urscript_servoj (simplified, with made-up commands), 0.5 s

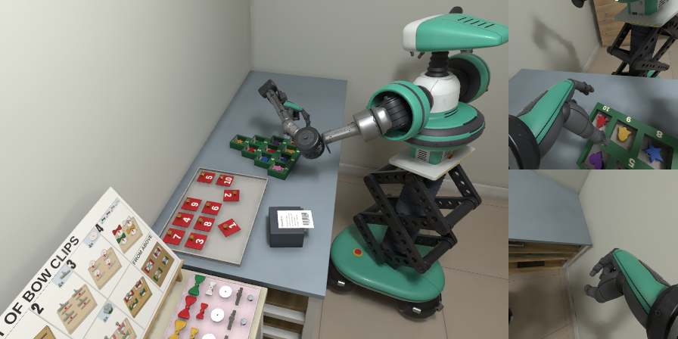R joints 19 61 43 132 77 -114 22, 364 -386 304, 0 0 -100, 100 -1 0, 10, tips 15 29 124, 15 65 126, 6 44 74, -10 40 66, -22 39 59. L joints 57 47 -32 81 101 -114 -66, 451 276 105, -32 5 -95, 22 98 -3, 96, tips 15 11 123, 24 -103 125, 6 -106 125, -10 -40 66, -22 -39 59. Torso joints 190. Base. Camera -447 1177 928, 61 -46 -64, -60 -80 0
right: servoj([0.3337, 1.0676, 0.7474, 2.3069, 1.3435, -1.9932, 0.3892])
right: rq_move(228)
right: set_thumb([0.015, 0.029, 0.124])
right: set_index([0.015, 0.065, 0.126])
right: set_middle([0.006, 0.044, 0.074])
right: set_ring([-0.010, 0.040, 0.066])
right: set_little([-0.022, 0.039, 0.059])
left: servoj([0.9909, 0.8232, -0.5622, 1.4198, 1.7708, -1.9980, -1.1495])
left: rq_move(0)
left: set_thumb([0.015, 0.011, 0.123])
left: set_index([0.024, -0.103, 0.125])
left: set_middle([0.006, -0.106, 0.125])
left: set_ring([-0.010, -0.040, 0.066])
left: set_little([-0.022, -0.039, 0.059])
set_torso([0.190])
set_base([0.000, 0.000, 0.0000])

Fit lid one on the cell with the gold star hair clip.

right: servoj([0.3299, 1.0637, 0.7470, 2.3077, 1.3395, -1.9921, 0.3866])
right: rq_move(226)
right: set_little([-0.021, 0.040, 0.059])
left: servoj([0.8327, 1.1472, -0.5429, 1.5527, 1.9595, -1.7376, -1.1116])
left: rq_move(109)
left: set_thumb([0.015, -0.014, 0.124])
left: set_index([0.023, -0.078, 0.125])
left: set_middle([0.006, -0.082, 0.125])
left: set_ring([-0.010, -0.040, 0.065])
left: set_little([-0.021, -0.039, 0.059])
set_torso([0.191])
